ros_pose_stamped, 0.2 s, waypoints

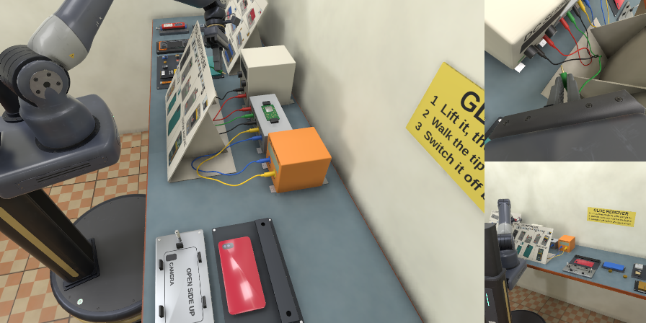R 558 100 112, -25 -63 -73, -58 -50 64, 10. Base. Camera 224 -730 602, 31 60 -74, 89 -46 0
pose: {position: {x: 0.5577, y: 0.1004, z: 0.1116}, orientation: {x: 0.867, y: -0.336, z: -0.004, w: 0.368}}
gripper: {position: 0.0099}
base: {forward: 0.0000, left: 0.0000, turn_left: 0.000}

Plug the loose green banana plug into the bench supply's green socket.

pose: {position: {x: 0.5798, y: 0.1325, z: 0.0998}, orientation: {x: 0.887, y: -0.203, z: 0.062, w: 0.411}}
gripper: {position: 0.0000}
base: {forward: 0.0004, left: 0.0005, turn_left: 0.000}
